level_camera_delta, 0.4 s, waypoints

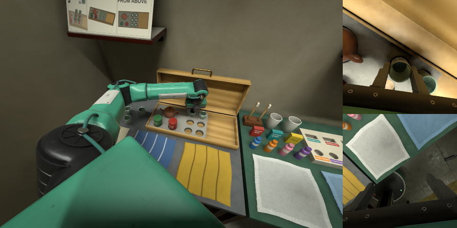R 533 323 51, 0 100 0, 73 0 -68, 110. L 131 574 573, -3 97 24, 99 0 10, 42. Base. Head 43 46. Camera 629, 0 72 70, 100 0 0

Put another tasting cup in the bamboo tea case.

R500500500 L501506500500500500497 B500500500
